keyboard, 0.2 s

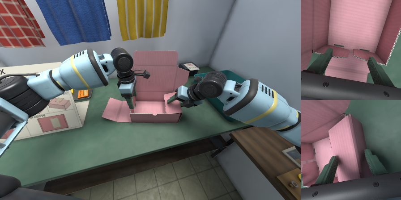R 126 373 362, -40 83 38, 90 43 0, 60. L -88 357 371, 7 100 3, -6 3 -100, 78. Base. Head 7 44. Camera 1221, 0 69 72, 100 0 0

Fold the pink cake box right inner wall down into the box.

R> a5 f3 w4 l7 x4
